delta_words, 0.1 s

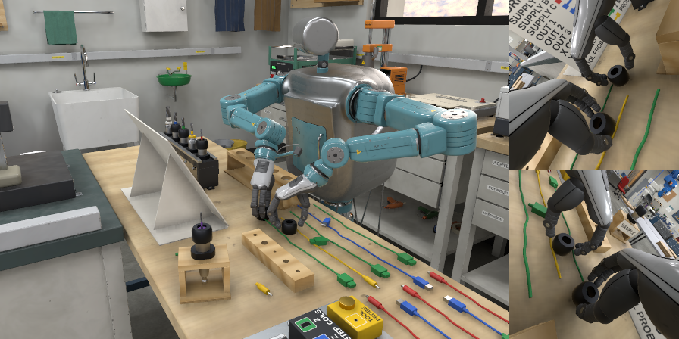R 23 494 1048, 0 100 0, -34 0 -94, 43, tips 15 18 124, 24 77 126, 7 76 125. L 90 493 967, 0 100 0, 100 0 0, 44, tips 15 -18 124, 24 -76 125, 7 -76 125. Base. Camera 521, 0 34 94, 100 0 0

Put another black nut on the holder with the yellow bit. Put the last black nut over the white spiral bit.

R left 1 down 7 tipaway 0 close 8t500504500i500495500m500495500 L down 7 tipaway 0 close 10t500495500i500505500m500505500 B500500500
